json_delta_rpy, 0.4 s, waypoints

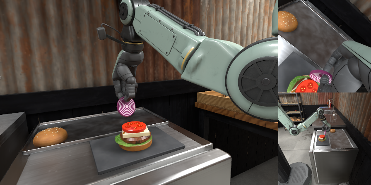R 575 82 128, -28 2 -96, 96 -7 -28, 0, tips 22 42 129, 25 67 130, 8 53 78, -13 51 69. Camera 140 284 240, 86 -49 -16, -50 -86 -4

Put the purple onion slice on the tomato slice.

{"arm": {"position": {"x": -64.9, "y": 1.6, "z": -4.9}, "rotation": {"roll": 0.2, "pitch": 0.9, "yaw": 1.2}, "thumb": {"thumb_x": 0.3, "thumb_y": 2.9, "thumb_z": -1.1}, "index": {"index_x": 0.5, "index_y": -3.1, "index_z": -1.4}, "middle": {"middle_x": 0.0, "middle_y": 0.1, "middle_z": 0.0}, "ring": {"ring_x": 0.0, "ring_y": 0.1, "ring_z": 0.0}}}
